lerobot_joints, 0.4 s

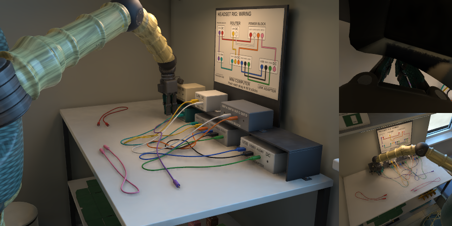R joints 113 -14 22 53 -20 -59 53, 946 118 47, 6 -2 -100, -37 -93 -1, 11. Torso joints 561. Camera -192 -1020 464, 68 69 -26, 71 -71 -1
{"j1.pos": 113.4, "j2.pos": -13.8, "j3.pos": 21.8, "j4.pos": 53.1, "j5.pos": -19.9, "j6.pos": -58.7, "j7.pos": 53.1, "grip.pos": 10, "t1.pos": 561.5}

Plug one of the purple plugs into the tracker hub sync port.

{"j1.pos": 114.9, "j2.pos": -14.0, "j3.pos": 21.9, "j4.pos": 55.9, "j5.pos": -19.7, "j6.pos": -57.4, "j7.pos": 53.9, "grip.pos": 0, "t1.pos": 561.6}
